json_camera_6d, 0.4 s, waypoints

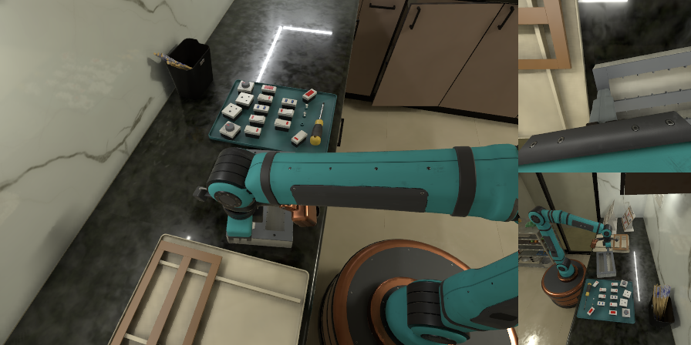R -34 136 670, 2 57 82, 5 -82 57, 0. Base. Camera 692, -3 -57 -82
{"arm": {"position": [-0.034, 0.136, 0.670], "rotation": [-0.998, -0.028, 0.049, 0.051, -0.823, 0.565], "gripper": 0.000}, "base": [0.000, 0.000, 0.000]}

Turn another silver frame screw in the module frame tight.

{"arm": {"position": [-0.035, 0.130, 0.661], "rotation": [-0.998, -0.024, 0.056, 0.051, -0.822, 0.567], "gripper": 0.022}, "base": [0.000, 0.000, 0.000]}
